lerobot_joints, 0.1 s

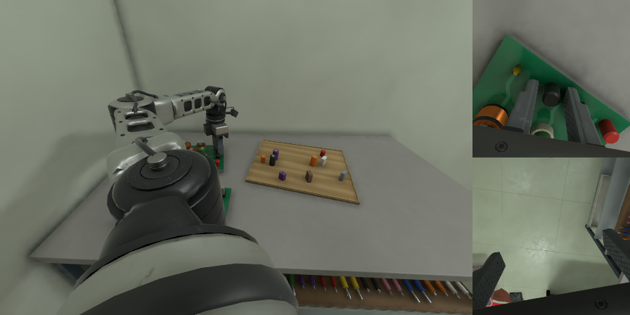R joints 158 36 -122 91 -39 105 -134, 353 -196 374, 0 0 -100, 0 100 0, 110. L joints 95 108 -98 70 -90 86 -29, 193 703 30, 0 0 -100, 15 -99 0, 30. Torso joints 314. Base. Head 72 33. Camera 68 85 407, 26 79 -55, 95 -31 0
{"right_j1.pos": 158.0, "right_j2.pos": 36.5, "right_j3.pos": -121.9, "right_j4.pos": 91.4, "right_j5.pos": -38.9, "right_j6.pos": 104.6, "right_j7.pos": -133.9, "right_grip.pos": 100, "left_j1.pos": 94.9, "left_j2.pos": 107.9, "left_j3.pos": -98.2, "left_j4.pos": 70.1, "left_j5.pos": -90.2, "left_j6.pos": 86.1, "left_j7.pos": -29.0, "left_grip.pos": 27, "t1.pos": 313.8, "forward.pos": 0.0, "left.pos": 0.0, "turn_left.pos": 0.0, "pan.pos": 71.9, "tilt.pos": 33.4}

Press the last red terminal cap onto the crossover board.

{"right_j1.pos": 158.1, "right_j2.pos": 36.5, "right_j3.pos": -121.9, "right_j4.pos": 91.4, "right_j5.pos": -39.0, "right_j6.pos": 104.6, "right_j7.pos": -133.9, "right_grip.pos": 100, "left_j1.pos": 94.8, "left_j2.pos": 107.9, "left_j3.pos": -97.9, "left_j4.pos": 70.1, "left_j5.pos": -90.3, "left_j6.pos": 86.4, "left_j7.pos": -29.0, "left_grip.pos": 27, "t1.pos": 314.0, "forward.pos": -0.1, "left.pos": 0.0, "turn_left.pos": 0.0, "pan.pos": 71.9, "tilt.pos": 33.4}
